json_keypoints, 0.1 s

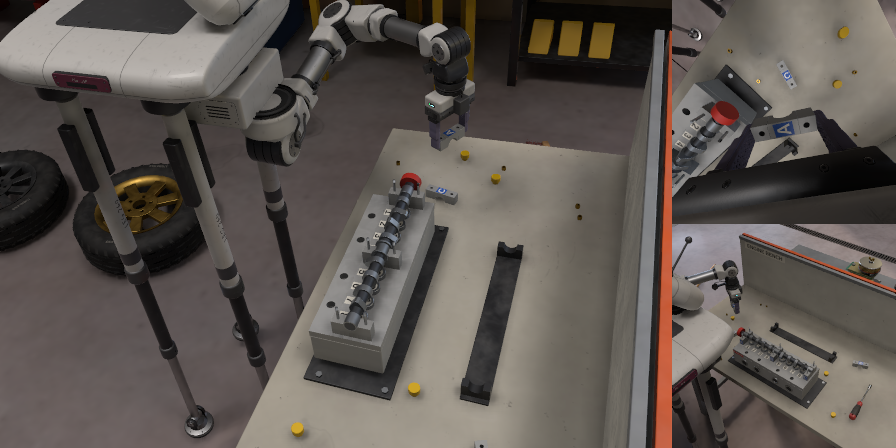R 600 165 1051, -1 0 -100, 50 86 -1, 80. Base. Camera 897 -1102 1997, -32 66 -68, 93 34 -11
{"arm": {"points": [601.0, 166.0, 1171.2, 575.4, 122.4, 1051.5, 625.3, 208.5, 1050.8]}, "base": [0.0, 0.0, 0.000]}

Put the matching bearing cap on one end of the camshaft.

{"arm": {"points": [601.3, 165.7, 1171.3, 578.6, 127.3, 1051.6, 622.6, 203.0, 1051.0]}, "base": [-2.7, -37.5, 0.001]}
